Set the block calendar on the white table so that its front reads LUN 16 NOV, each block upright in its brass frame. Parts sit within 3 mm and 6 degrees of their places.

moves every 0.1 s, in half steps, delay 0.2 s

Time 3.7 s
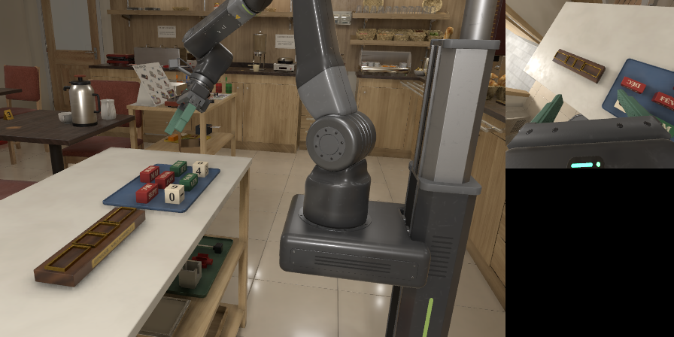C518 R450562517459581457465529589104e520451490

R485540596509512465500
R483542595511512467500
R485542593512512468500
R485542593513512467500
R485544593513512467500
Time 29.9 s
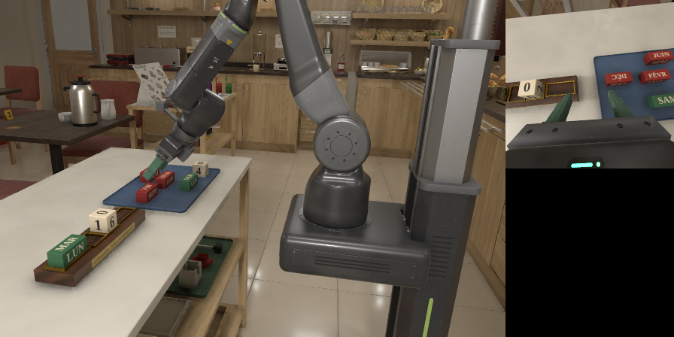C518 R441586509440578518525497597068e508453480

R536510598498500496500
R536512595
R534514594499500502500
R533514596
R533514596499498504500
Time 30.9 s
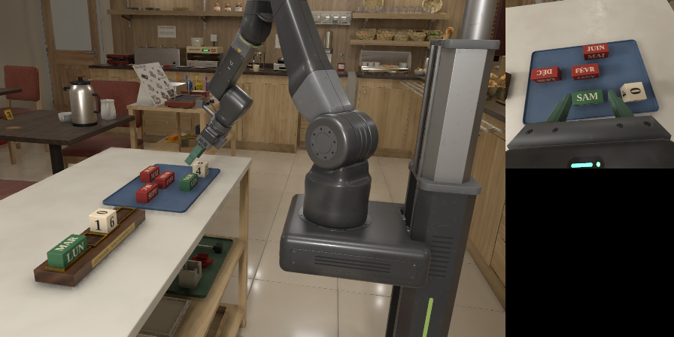C518 R460594566438577514523500597068e515464519

R524524582504498511500
R515522561502500510500
R507518538502500507500
R502510515
hold
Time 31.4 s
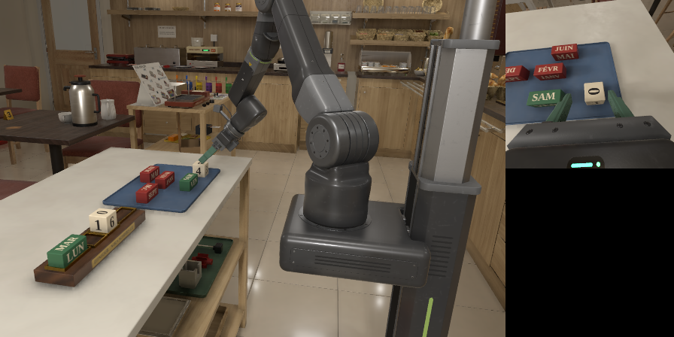C518 R464600585431571514520501598068e519475535

hold
hold
hold
R498498496
R500498494
hold
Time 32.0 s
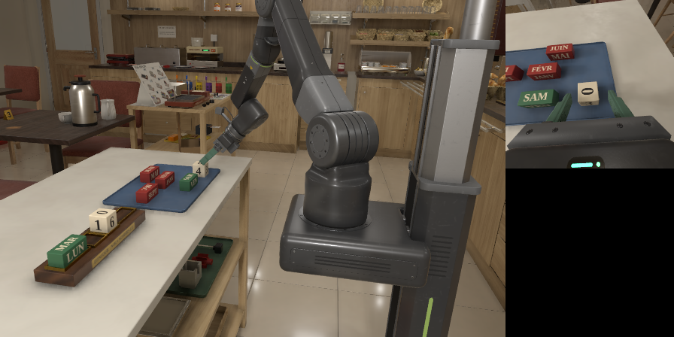C518 R464601586431571514521500598068e519475535

hold
hold
R494508498
R490520496500498500500
R483534498
R482540500
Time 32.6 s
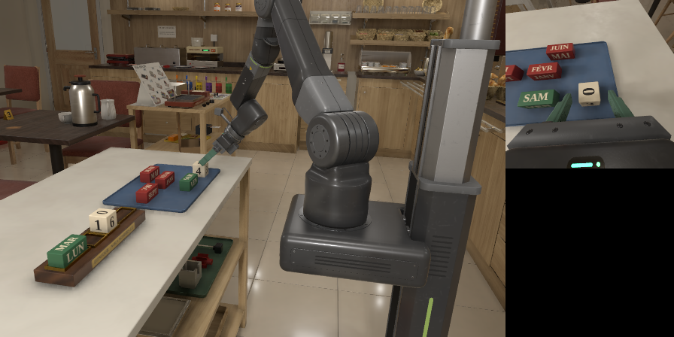C518 R463603585431571514520500598068e518477537

R484534500
R490520499
R497508500
R500502500
hold
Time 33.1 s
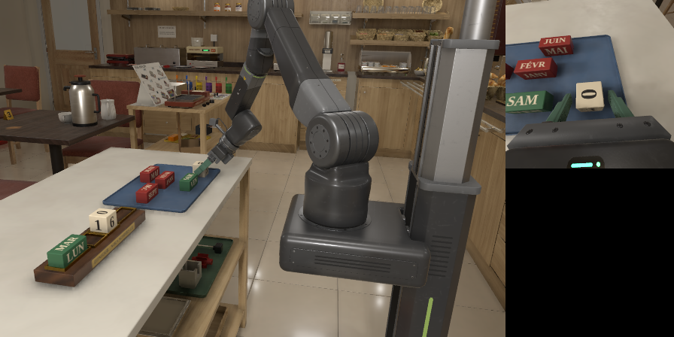C518 R459611586431571514520500598068e514483541

R501498498502500501460
R503498497502500501460
R503498497500500500460
hold
hold
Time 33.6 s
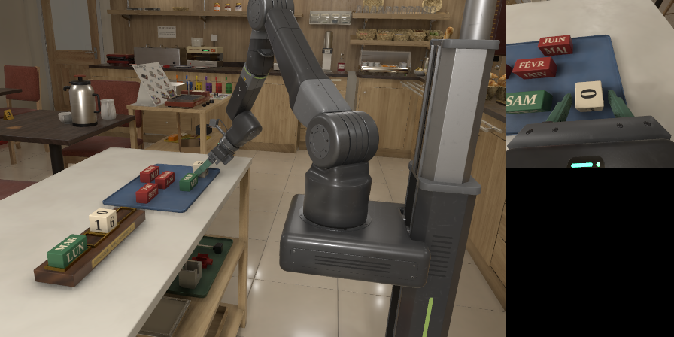C518 R460611586430570514520500598068e514483541

R500498497500500500460
R500498497500500500490
R501498498500500500490
R501498498500500500490
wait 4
R500480497502502501500
R498462493502504501500
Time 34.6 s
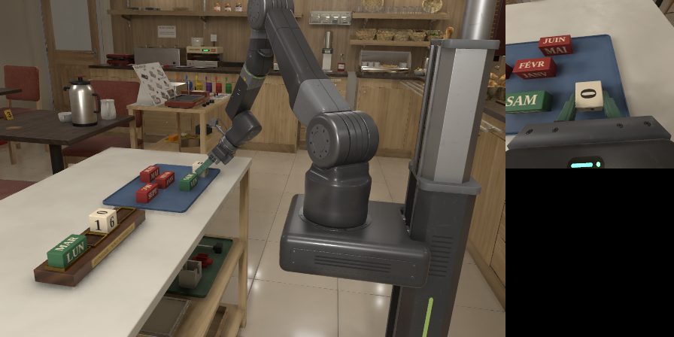C518 R459610586430571514520500598043e514483541

R494444473501514498500
R487434454501526496500
R479436433501532496500
R475448419501532496500
R472460411498532496500
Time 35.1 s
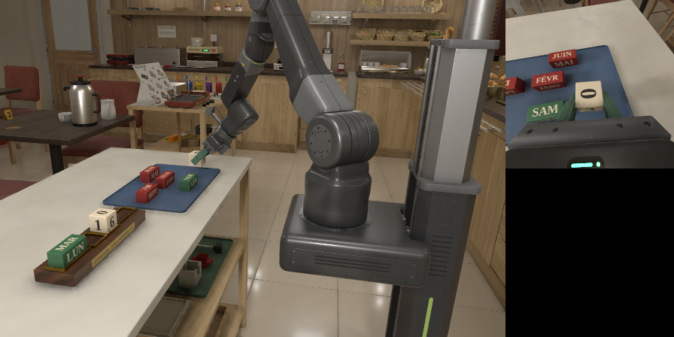C518 R456597577435572526536499593043e514469525

R470468410498530496500
R470472407498530496500
R470476407498530499500
R468480406498530499500
R470482404500530497500
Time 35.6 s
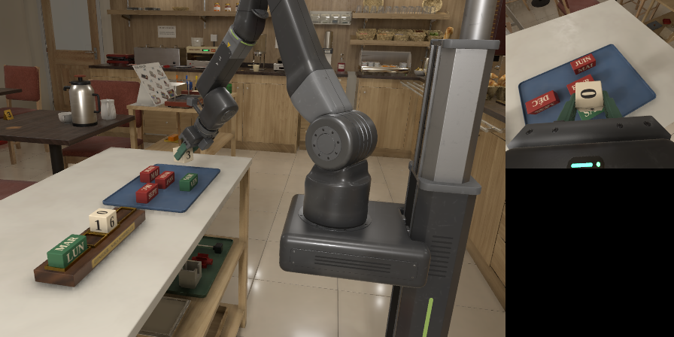C518 R448588552448574543562498578043e509458502

R471486403501530498500
R468488403500530500500
R467490404500530500500
R468490406500530500500
R470494404502530501500
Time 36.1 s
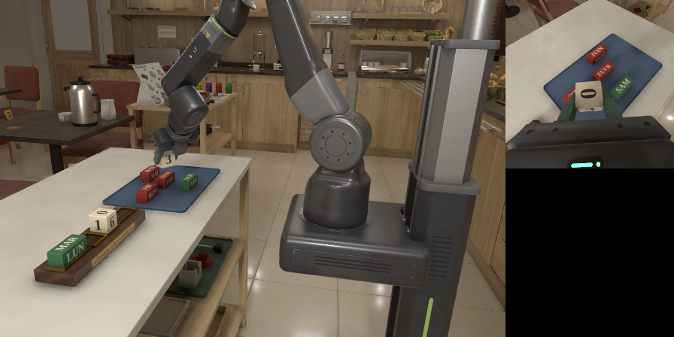C518 R439584526464574556582497557043e503456483

R470494404502530501500
R468496406502530501500
R468498406502530501500
R468500403502530501500
R468500403502530501500
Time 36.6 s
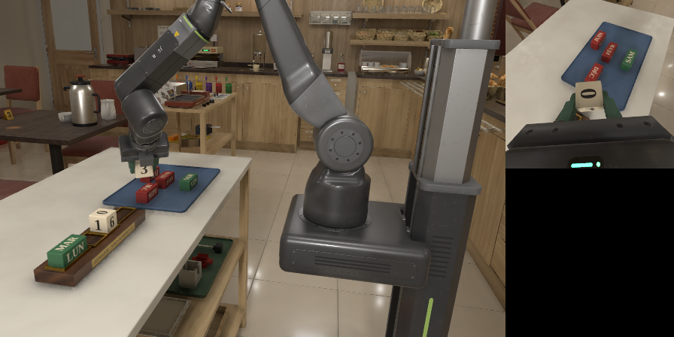C518 R430583497483573566596497528043e492461468

R470502404502530501500
R468504406502530504500
R468508406502530504500
R468512406502530501500
R470516410502530501500
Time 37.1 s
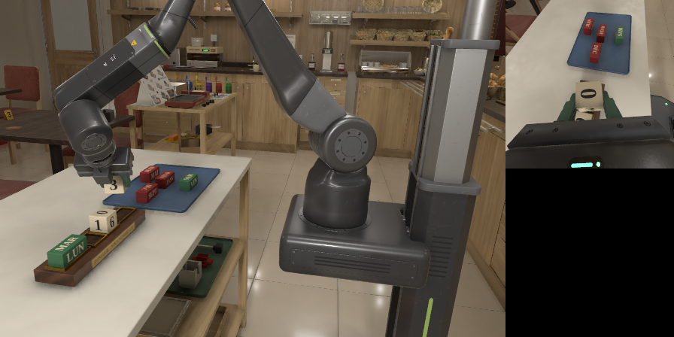C518 R422584472499572570600499502043e480471453

R473520418503526503500
R482522442502518501500
R491522465500512500500
R498514487499506502500
R501504498
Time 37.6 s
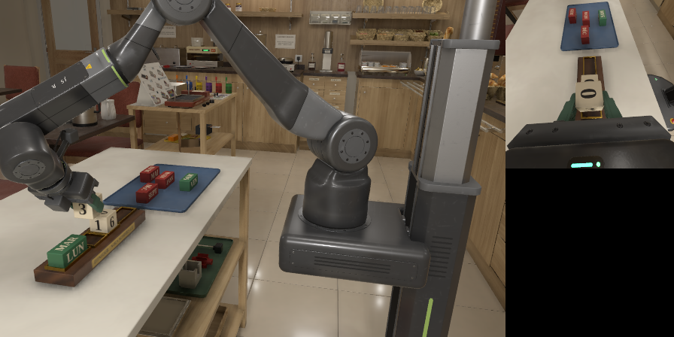C518 R415590453514571570598500481043e469485443

hold
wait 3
R502498504
hold
R502498504
R503498503
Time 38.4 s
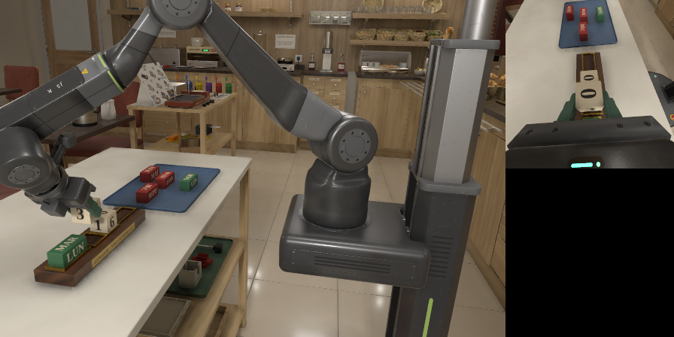C518 R415591453514571569598500480043e469485443

hold
hold
R502510501
R503526503502502501500
R503540503
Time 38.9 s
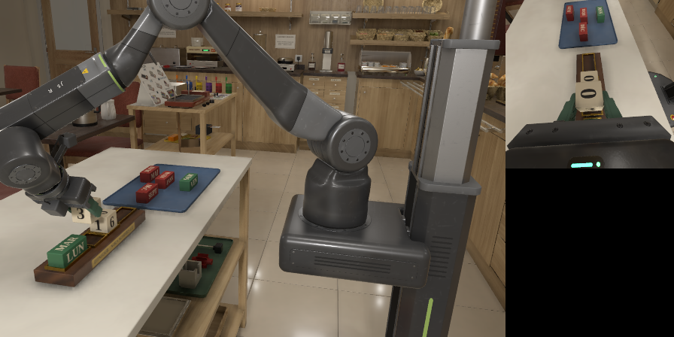C518 R415592453514571569598500480043e469485443

R502546501500500500500
R502538501
R503526503
R504518501500500500500
R503514500
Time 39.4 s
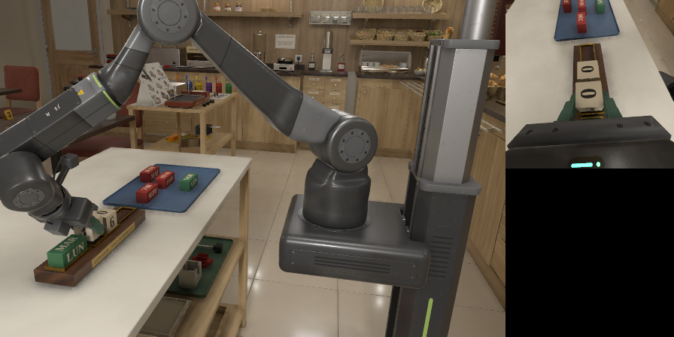C518 R415602454514570570598500480043e464492442

hold
hold
hold
R503500503500500500513
hold
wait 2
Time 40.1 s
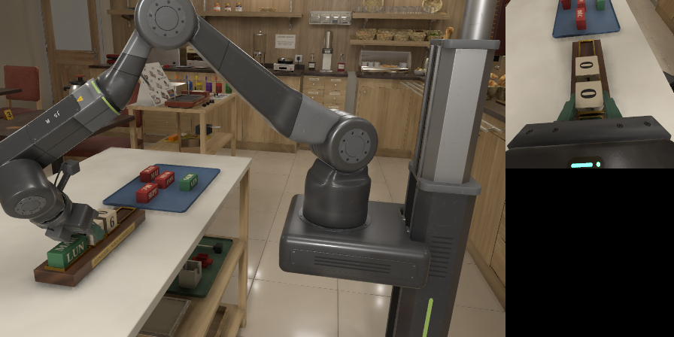C518 R415604453514570570598500480043e463493441

hold
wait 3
R499480492
R498460487
R500440494
R504432514
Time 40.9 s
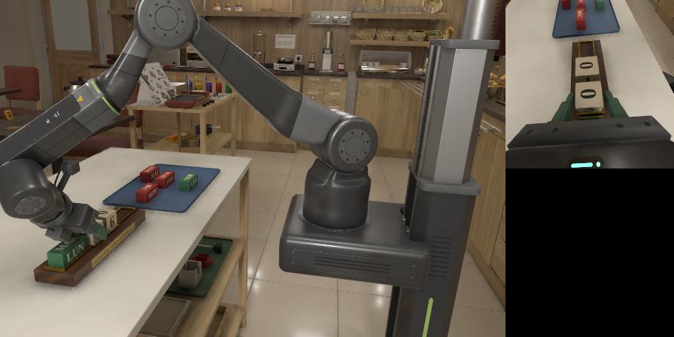C518 R415602452514570570598500480056e465491441

R511450555503500500500
R516476594504502498500
R518494609504502498500
R520500611504500498500
R521504609506500500500
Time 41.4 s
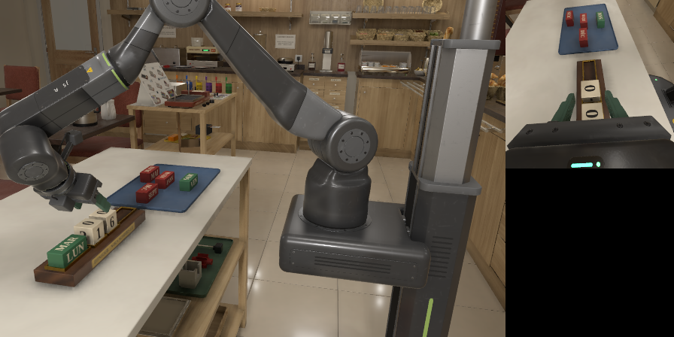C518 R417590466515569571598500479056e469482451

R520508611
R518510609503500500500
R520510608504500498500
R520514608
R520516608503500500500
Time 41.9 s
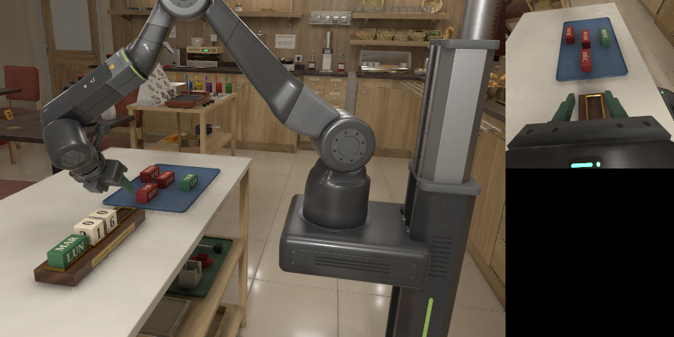C518 R422593496516566573598500479056e470480466

R519518605504500501500
R517520595
R514520571
R510518546
R506510521
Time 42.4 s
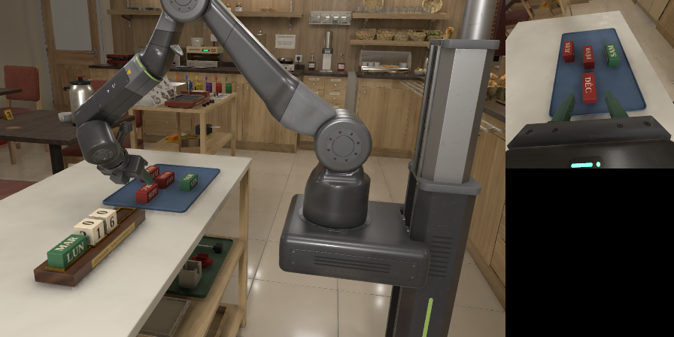C518 R426598524516564575598500478056e469482481

hold
R501498498500498500500
hold
R503500500
R502510504
